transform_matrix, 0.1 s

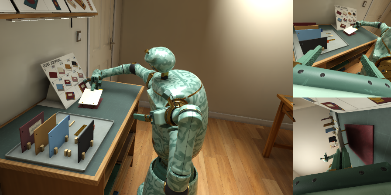R 518 -405 67, 20 95 -25, -6 -24 -97, 3. L 301 307 245, 46 -83 -32, -87 -49 1, 110. Base. Camera 519 1095 632, -23 -90 -37, -97 21 11
right matrix: 0.979 -0.056 0.197 0.518 -0.205 -0.239 0.949 -0.405 -0.006 -0.969 -0.245 0.067; gripper: 0.003
left matrix: 0.165 -0.872 0.461 0.301 -0.270 -0.490 -0.829 0.307 0.949 0.012 -0.316 0.245; gripper: 0.110
base: 0.000 0.000 0.000

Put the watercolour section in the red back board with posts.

right matrix: 0.979 -0.056 0.198 0.518 -0.205 -0.237 0.949 -0.407 -0.007 -0.970 -0.244 0.065; gripper: 0.000
left matrix: 0.164 -0.872 0.462 0.301 -0.270 -0.490 -0.829 0.307 0.949 0.011 -0.316 0.245
